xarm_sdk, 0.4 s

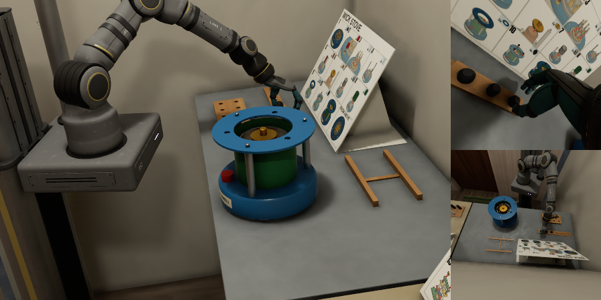R 503 336 53, 0 0 -100, 100 1 0, 35, tips 13 15 104, 20 63 105, 5 63 105. Base. Camera 609 -1187 734, -17 87 -46, 99 14 -10
arm.set_servo_cartesian([503.1, 335.7, 52.6, 179.8, 0.1, 90.4])
arm.set_gripper_position(369)
arm.move_thumb(13.0, 15.4, 104.4)
arm.move_index(20.0, 63.3, 105.3)
arm.move_middle(5.2, 62.8, 105.2)
base.move(0.0, 0.0, 0.0)

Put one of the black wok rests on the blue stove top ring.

arm.set_servo_cartesian([502.6, 335.6, 27.0, 179.8, 0.0, 90.4])
arm.set_gripper_position(257)
arm.move_thumb(13.1, 20.4, 104.4)
arm.move_index(20.0, 56.9, 105.3)
arm.move_middle(5.2, 56.6, 105.2)
base.move(-0.2, 0.1, 0.0)
